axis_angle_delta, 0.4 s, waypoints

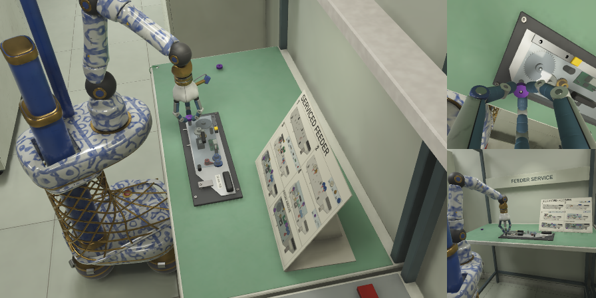R 255 -296 50, 0 1 -100, -45 -89 -1, 18, tips 0 -18 145, 14 8 145, -14 10 145. Base. Camera -319 -1511 1093, 37 64 -67, 83 -55 -7

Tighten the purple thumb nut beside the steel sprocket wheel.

position: 0.1 0.1 0.2; rotation: 0.00 0.01 -1.00 22.0; gripper: 1.7; thumb: 0.0 2.7 -1.7; index: -3.2 -1.9 -2.7; middle: 3.1 -2.3 -2.7
base: 0.0 0.0 0.0
